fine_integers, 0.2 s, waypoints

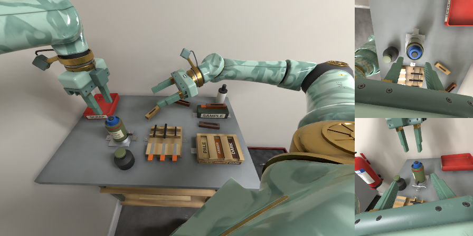R 480 -207 181, 29 91 -31, 95 -30 -1, 73. L 540 -46 186, -1 0 -100, 68 -73 -1, 46. Base. Head -37 47. Camera 161 -48 449, 55 -41 -73, -60 -80 0
47952,-20674,18112,-16986,-12354,-12216,7300,53974,-4613,18612,-29159,-11464,129,4624,0,0,0,-6440,8193

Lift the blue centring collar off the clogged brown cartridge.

47940,-20666,18115,-16984,-12355,-12215,7300,53968,-4715,16356,-29160,-11457,128,4624,-5,4,0,-6436,8192
